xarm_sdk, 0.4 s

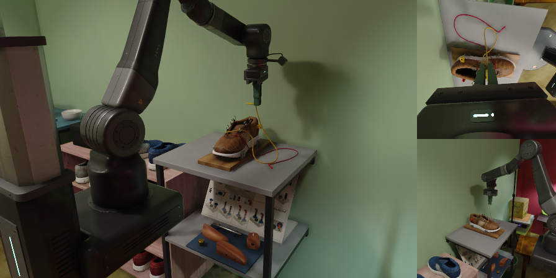R 593 -131 1016, 5 0 -100, -98 -17 -5, 5. Base. Camera -422 -623 1253, 78 54 -32, 57 -82 -3
arm.set_servo_cartesian([593.3, -131.3, 1016.4, -177.2, -0.4, -80.2])
arm.set_gripper_position(38)
base.move(0.0, 0.0, 0.0)

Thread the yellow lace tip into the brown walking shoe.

arm.set_servo_cartesian([596.8, -68.4, 988.4, -174.1, -6.5, -102.1])
arm.set_gripper_position(0)
base.move(0.1, -0.1, 0.0)
